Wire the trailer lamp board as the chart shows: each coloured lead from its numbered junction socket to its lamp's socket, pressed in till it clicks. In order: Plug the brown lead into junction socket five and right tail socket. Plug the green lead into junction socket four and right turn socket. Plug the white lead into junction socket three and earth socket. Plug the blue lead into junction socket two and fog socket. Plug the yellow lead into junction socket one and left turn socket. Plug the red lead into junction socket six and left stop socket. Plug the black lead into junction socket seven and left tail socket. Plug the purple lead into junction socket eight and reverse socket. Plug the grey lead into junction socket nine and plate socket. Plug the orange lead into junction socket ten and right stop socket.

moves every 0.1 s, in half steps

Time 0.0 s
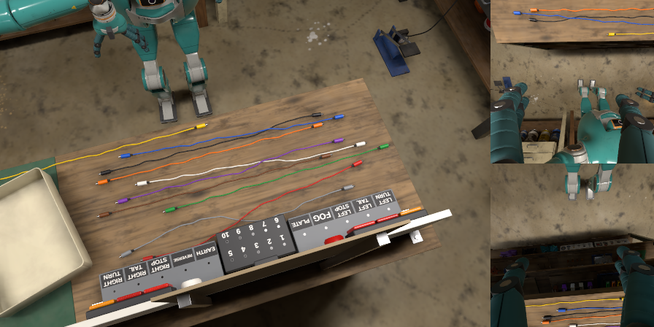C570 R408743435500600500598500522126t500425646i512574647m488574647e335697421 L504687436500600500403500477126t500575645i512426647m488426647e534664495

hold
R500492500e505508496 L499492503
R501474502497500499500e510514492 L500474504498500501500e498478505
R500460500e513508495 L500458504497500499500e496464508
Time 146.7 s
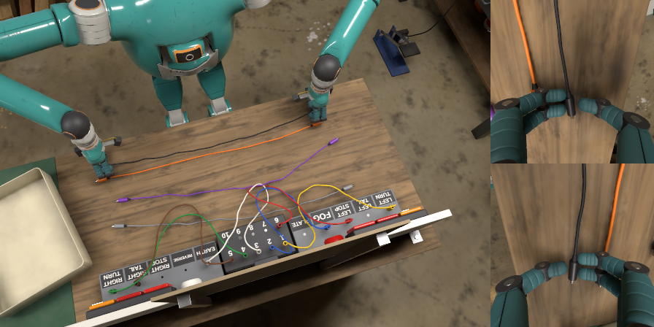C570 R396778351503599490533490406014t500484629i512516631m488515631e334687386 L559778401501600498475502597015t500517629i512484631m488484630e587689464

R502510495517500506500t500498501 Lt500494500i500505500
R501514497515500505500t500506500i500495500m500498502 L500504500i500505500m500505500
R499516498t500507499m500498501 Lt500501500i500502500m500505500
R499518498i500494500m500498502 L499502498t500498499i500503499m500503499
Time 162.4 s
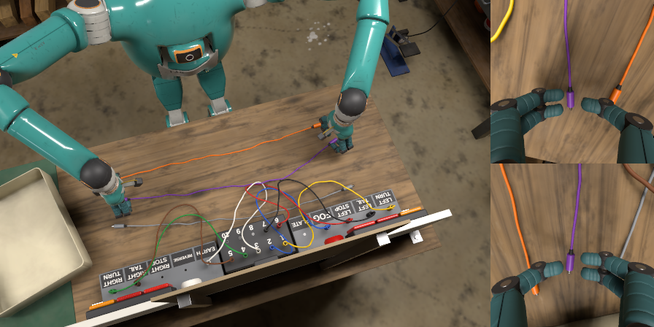C570 R414771323500600500527500404022t500480630i512519631m488519631e361680364 L572772373500600500445500583022t500520629i512481631m488481631e581683440

R497522497501522502500t500503499i500498499m500498499 L503516497501488502500t500497499i500502499m500502499
R497522497501520502500t500503500i500498500m500498500 L503516497500488500500t500498500i500502500m500502500
R499524498500512500500t500503499i500497499m500497499 L501518497500492500500t500498499i500503499m500503499
R500524500t500506497i500495498m500495498 L500522500t500501500i500500501m500500501
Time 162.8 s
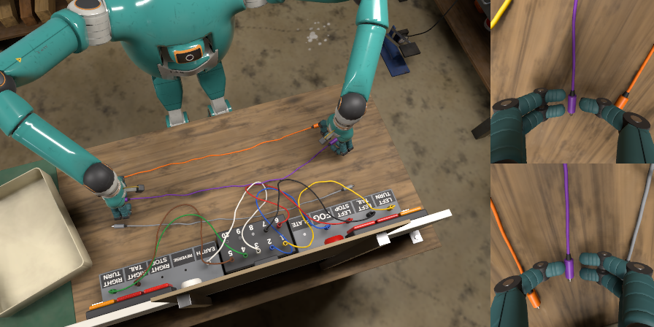C570 R414777323500600500514500401016t500483629i512517630m488516630e363682363 L572776372500600501438499579016t500517629i512484630m488484630e581684439

R500518500t500500499i500499500m500499500 L500520500t500498499i500502499m500502499
R500512500t500502499i500498499m500498499e497512497 L499512498t500497500i500504500m500504500
R501510502t500504498i500496499m500496499e493514498 L500506500t500496501i500505500m500505500
Rt500507497i500495498m500494498e499506498 L500504500t500496501
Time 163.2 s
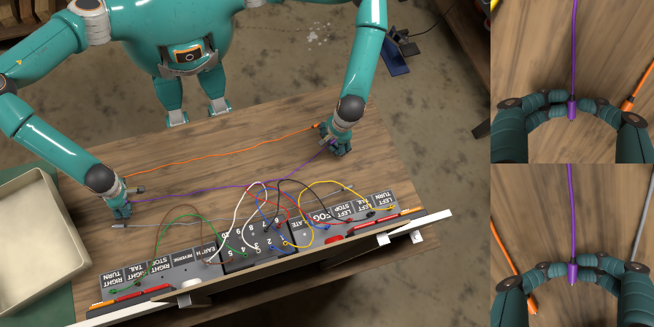C570 R414779322500600500514500401009t500487626i512513628m488513628e362684362 L572778372500600500438499579010t500514629i512488630m488487630e581685438

R499510503t500506498i500495499m500495499 Lt500497500i500505500m500505500
Rt500505499i500496500m500495500 Lt500501500i500505500m500499500
Rt500505499i500496500 L500502500i500505500m500499500
Rt500506498 Lt500499499i500501499m500502499
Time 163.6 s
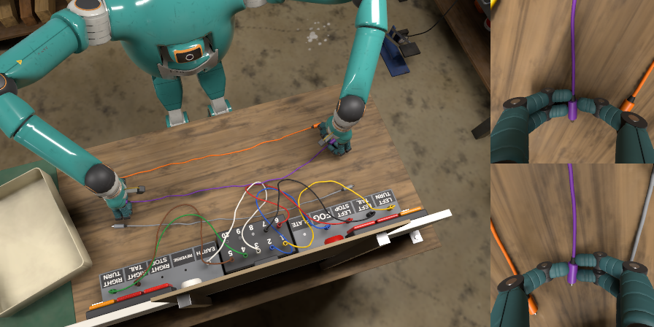C570 R414778322500600500514500401007t500488627i512512628m488512628e362684362 L572778372500600500438500579008t500515629i512492631m488488631e581685438

Ri500495499m500494499 Lt500494497i500502498m500506498
Lt500491495i500505496m500508496
Lt500490495m500508496
Li500506497m500508496
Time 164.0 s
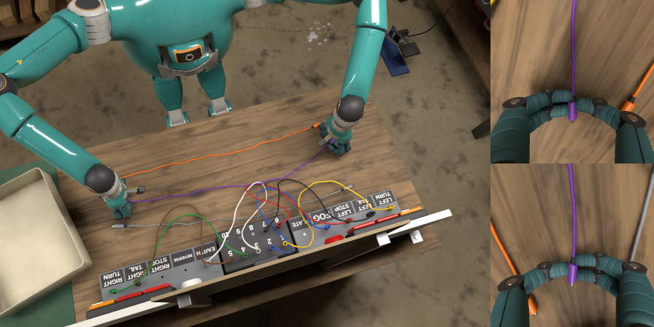C570 R414778322500600500514500401006t500488627i512511628m488512628e362684362 L572779372500600500438499579005t500512628i512492629m488489630e581685437

R497506503t500508496i500493498m500492498 L499496498t500489494i500508496m500510495
R499492503t500514492i500488495m500488495 L499482498t500484489i500513492m500515491
R499472503502500499500t500516490i500487494m500486493 L499464498498500501500t500482487i500515491m500517490
R504450494497502492500t500517489i500486493m500485492 L493446494491500510500t500481487
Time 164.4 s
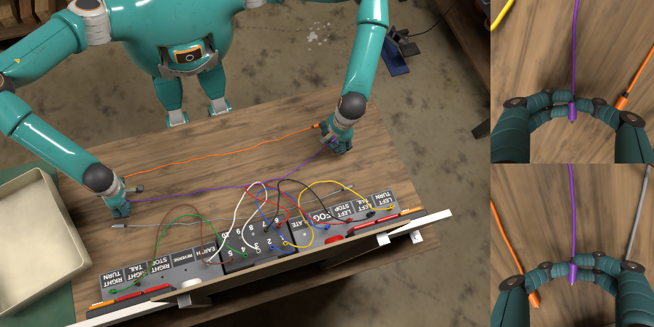C570 R414774322501600500513500401005t500489627i512510629m488511629e361683363 L572773372499600499438500579004t500512629i512492630m488490630e581684439

R510440488496504484500 L486436486480498522500
R516440479495508474500t500517489i500486492m500484492 L475436477471496532500t500481486i500515490m500517490
R523446470495510468500i500485492 L466438466463496539500i500516490m500518490
R525452463493510464500 L461442457457492539500
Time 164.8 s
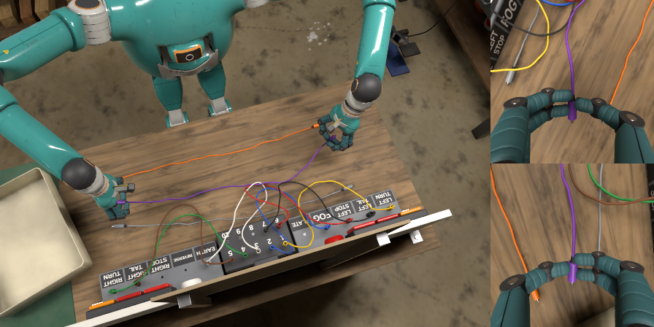C570 R419762317521598495507494400004t500489628i512510629m488511630e355681368 L565759365475594476436503577003t500512629i512492630m488490631e584684450

R528454460490512461500 L462446450456488538500
R530456459487514460500 L463450446456482536500
R532458458485516461500 L463456441457476533500
R534460460485518461500e483504513 L460464438458472530500e503506509
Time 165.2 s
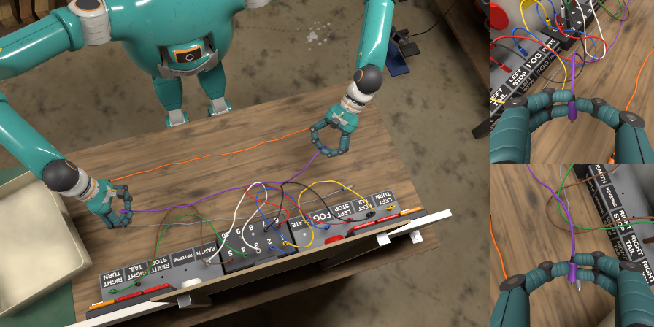C570 R425753309544589485495485401004t500489628i512510630m488511630e349683371 L558750354461576447426508566003t500512629i512492630m488490631e586686457

R536462459485518461500 L457470437461470532500e501504497
R536466459484518463500 L454474438464470530500
R536470459485518465500 L452478441466470530500
R535474463487518466500 L449480444469472531500
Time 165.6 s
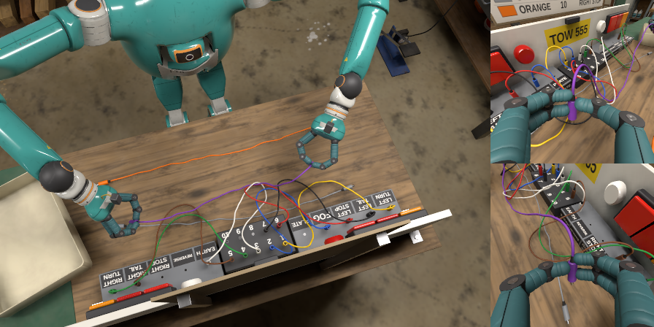C570 R433745300563571469477479405004t500489628i512510630m488511630e347685372 L548743340462549421411506546003t500512629i512492630m488490631e586688454

R535476463487520466500 L449480444471474530500
R537480461486520467500 L447480443472474528500
R536484459486520467500t500518487i500485491m500483490 L446480441473474525500
R536490459487522466500 L449484436475472520500
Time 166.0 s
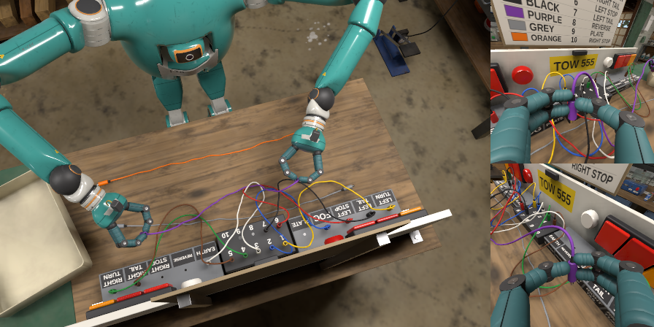C570 R441740291572551453458478412004t500489628i512510630m488511630e349688370 L537738327471524407404494528003t500512629i512492630m488490631e584690441

R538494458487522466500 L448490434477470513500
R540498459487522466500 L449496431479466506500
R542504457487524464500 L448502430482462503500
R542508457487526464500 L446512430485458495500
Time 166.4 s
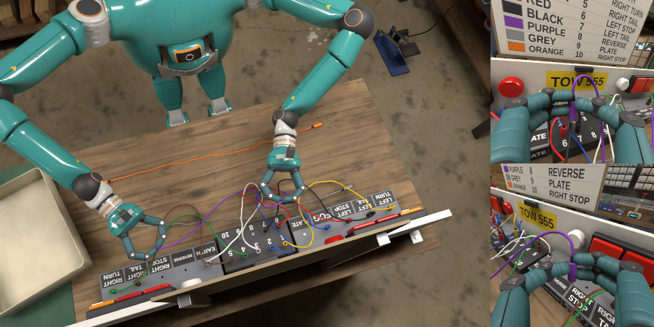C570 R451739280572524435437485424004t500489628i512510630m488511630e356692363 L526737310498507400400491502003t500512629i512492630m488490631e573694419

R544514458486528467500e558542459 L443518432490454489500
R543520461485534471500 L444524442493448488500
R543530465487538475500 L448530451497444486500
R540538470489538481500 L453540466500442487500
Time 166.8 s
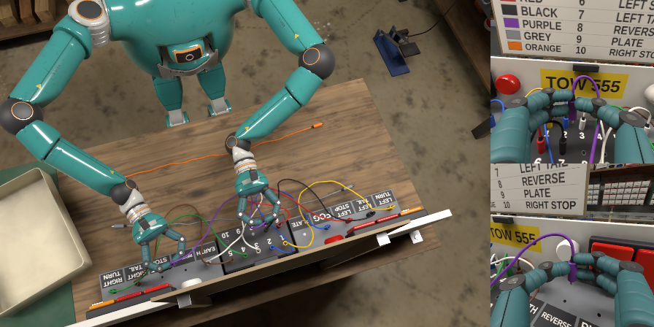C570 R460744272557504418418493443004t500489628i512510630m488511630e370701355 L515742298535501406406500465003t500512629i512492630m488490631e548702396

R534544477491536488500 L462548478501446491500
R525542487494532496500 L472552489500458494500
R515538494497524499500 L483550494500472494500
R508534499499512498500 L493544498500486496500
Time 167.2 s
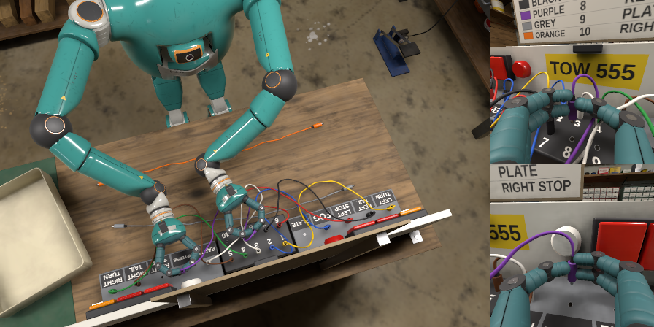C570 R464752269539499408408495461004t500489628i512510630m488511630e385710351 L510753296559498419420505441003t500512629i512492630m488490631e525716387

R504534500 L497538499499494498500
R501518497 L502520499
R500508500 L500508500
hold
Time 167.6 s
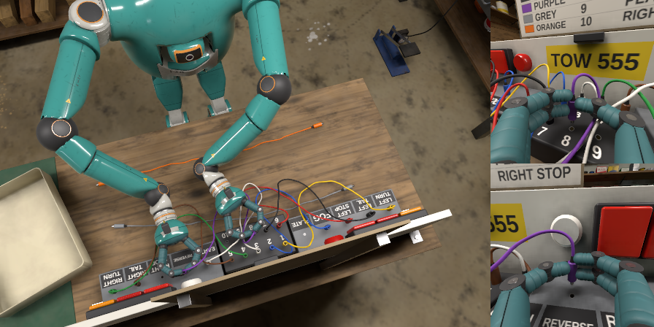C570 R464756269538499408408495462004t500489628i512510630m488511630e387714351 L510757296560498420420505440003t500512629i512492630m488490631e522720387

hold
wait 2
R501498497
hold
hold
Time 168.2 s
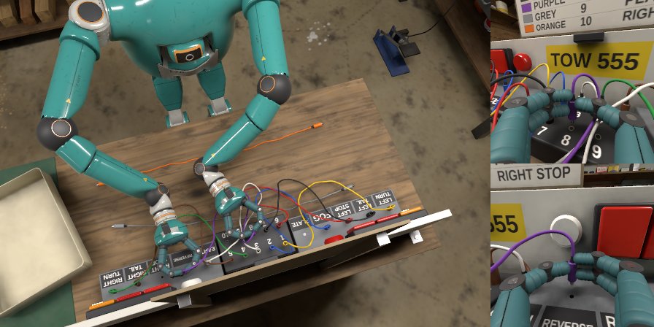C570 R464756269538499408408495462004t500489628i512510630m488511630e387714351 L510757296560498420420505440003t500512629i512492630m488490631e522720387

hold
R498506507498502505500 L501502502
R498512511496502508500 L501504504
R499516509 L501508504498500501500
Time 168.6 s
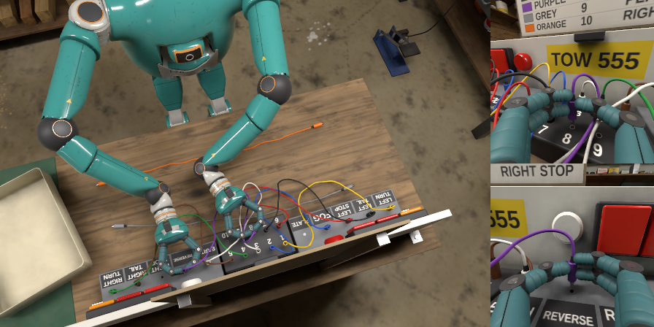C570 R464757270538499407408491463004t500489628i512510630m488511630e387714351 L510757297560498420420505440003t500512629i512492630m488490631e522721387

R500514504501500502500 L501510502
R500516500 L498516501
R500520500 L498520501503500501500
R500524500 L498522501
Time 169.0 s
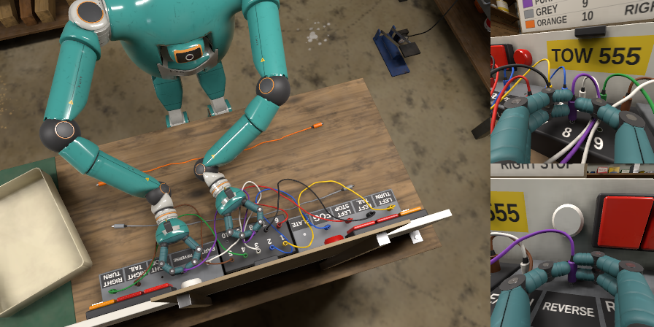C570 R464760270538498407408491463004t500489628i512509630m488511630e388716351 L510760297560498420420504440003t500512630i512492630m488490631e522723387

R500530500 L500528500505500502500
R500534500 L500532500
R500538500 L500534500505500502500
L500532500t500480485m500518489
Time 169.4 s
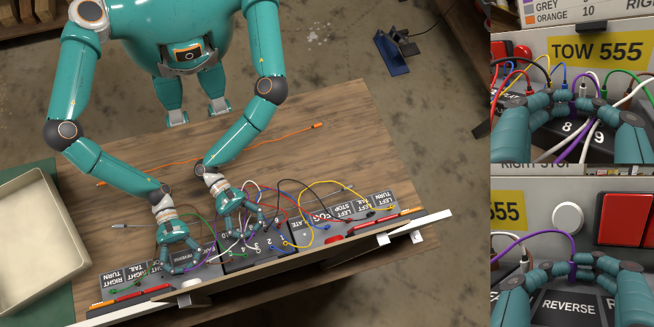C570 R464761270537497407407491463004t500489628i512510630m488511630e389718351 L510762297560498420420504439003t500512630i512492630m488490631e521724388

L499526498
R500528500 L499518498
R502514499 L499512498
R502512499 L499508498
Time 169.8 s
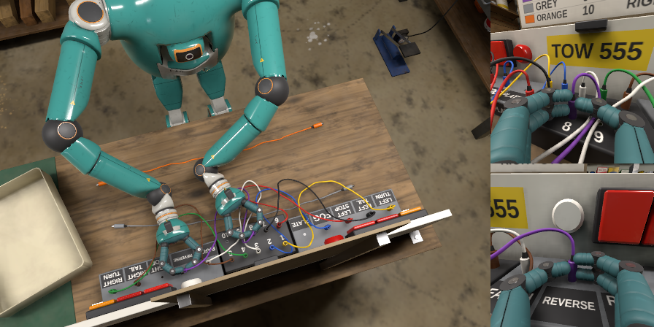C570 R464761270537498407408491463004t500489628i512510630m488511630e388718351 L510762297561499420421504439003t500512630i512492630m488490631e521724388

R502508499 L500504500
hold
hold
hold
R502502499 L501500497
